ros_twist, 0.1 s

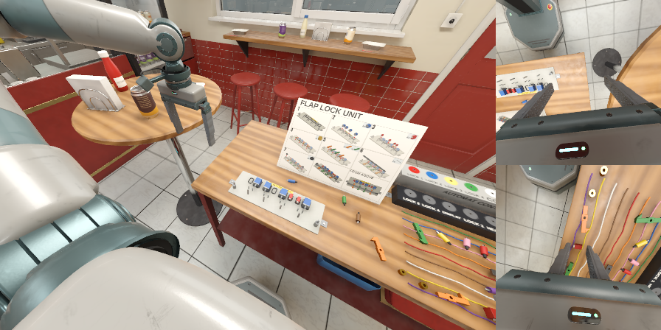R 414 -499 62, 0 1 -100, 99 16 1, 40. L 428 406 230, 0 0 -100, 0 100 0, 128. Base. Camera 122 37 575, 59 32 -74, 48 -88 0

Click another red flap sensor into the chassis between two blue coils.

right_twist: {linear: {x: 0.000, y: 0.000, z: -0.033}, angular: {x: 0.00, y: 0.00, z: 0.00}}
right_gripper: {position: 0.040}
left_twist: {linear: {x: 0.000, y: 0.000, z: 0.000}, angular: {x: 0.00, y: 0.00, z: 0.00}}
left_gripper: {position: 0.128}
cmd_vel: {linear: {x: 0.000, y: 0.000}, angular: {z: 0.00}}
